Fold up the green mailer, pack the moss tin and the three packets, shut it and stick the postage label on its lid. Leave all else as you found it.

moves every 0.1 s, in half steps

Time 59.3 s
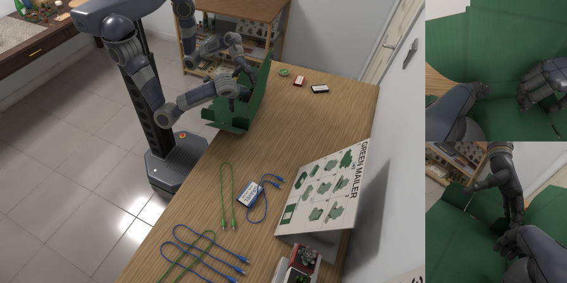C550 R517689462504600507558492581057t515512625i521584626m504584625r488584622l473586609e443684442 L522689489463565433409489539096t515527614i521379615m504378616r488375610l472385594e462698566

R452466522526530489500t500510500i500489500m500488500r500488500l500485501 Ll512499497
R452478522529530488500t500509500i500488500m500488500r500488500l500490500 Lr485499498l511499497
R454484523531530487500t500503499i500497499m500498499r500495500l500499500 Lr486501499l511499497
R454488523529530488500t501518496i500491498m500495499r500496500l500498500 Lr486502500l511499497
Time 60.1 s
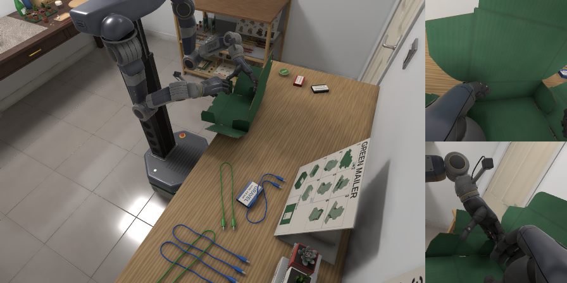C550 R497680473536585540580450534027t515527624i521569625m504570625r488571622l472573609e411698468 L522689489464565433409489539096t515527614i521379615m504378616r487375610l471381590e462698566

R452500528528528483500i500502501m500500501 Lr487504502
R453510531527526481500t500498500 Lr487504502l511500499
R454528533524524477500 Lr488504502l510498497
R454548535521522474500 Ll510499498
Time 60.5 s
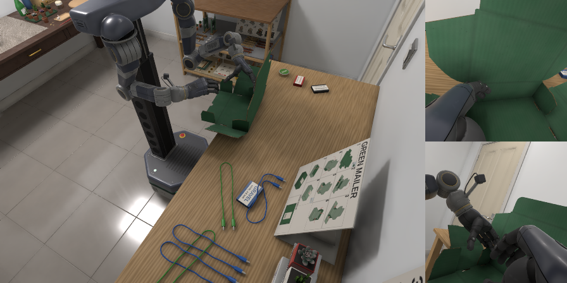C550 R487683480557568546574433508031t515524624i521570625m504570626r488570622l472573609e387690496 L522688489464565433408489539096t514528614i521379615m504378616r485378612l471380589e462698566

R455558538523520470500e407408598 Ll512503501
R454562540522522468500e420414561 Lr490503501l512504502
R457570537521522470500e443436535 Lr491502500
R463574533519520473500e474464517 Ll512504501
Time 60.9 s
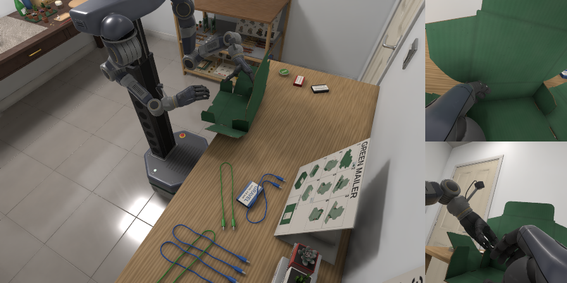C550 R478697488577545544556419484031t515524624i521570625m504570626r488570622l472573609e371672512 L522689490464565433408489538096t514528614i521379615m504378616r486380613l471381591e462698566

R489576522512514481500e503502499 Lr491500499
R520574508504508491500e527532485 Lr491499499l512503501
R542548497 Lr492498499l513504502
R548518493 Lr492497499
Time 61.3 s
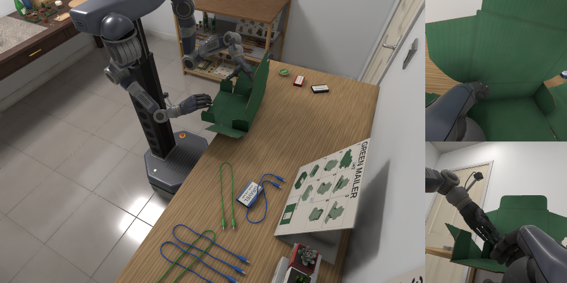C550 R483709490583538541550416479031t515524624i521570625m504570626r488570622l472573609e374676510 L522689490464565433408488538096t514528614i521379615m504378616r486380613l471382592e461698566

R551502492 Ll512504501
R550500494 Lr492497498l511502500
R532500496 Lr491496498
R512498498 Lr491496497l511501499
